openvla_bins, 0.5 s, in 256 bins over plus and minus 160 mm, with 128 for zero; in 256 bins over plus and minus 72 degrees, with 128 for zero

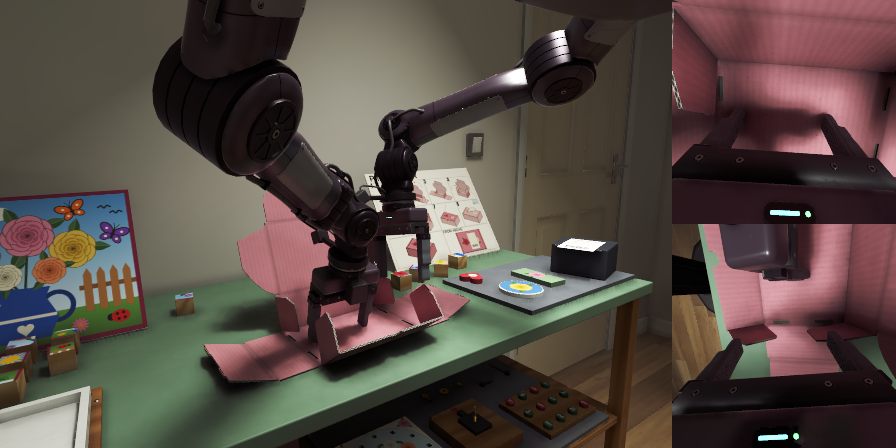R 127 94 762, 4 100 -5, -55 6 84, 106. L 5 186 719, -11 91 39, 85 -12 51, 96. Base. Camera 323, -3 -98 -17

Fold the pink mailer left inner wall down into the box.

130 131 125 129 128 129 255 128 128 128 128 128 128 223 128 128 128
